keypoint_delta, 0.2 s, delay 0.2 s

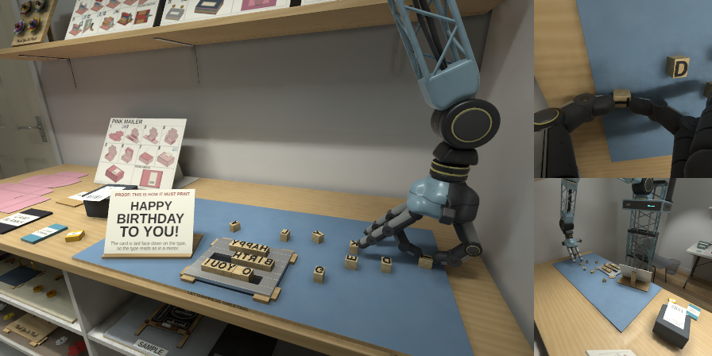R 316 344 483, -6 100 3, -87 -7 49, 17, tips 0 -23 158, 30 121 160, 0 18 160, -30 118 163. Camera 374, -1 31 95, 100 3 0

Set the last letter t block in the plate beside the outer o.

R500490500495499502503500498t500502499i500497503m500498499r500496503
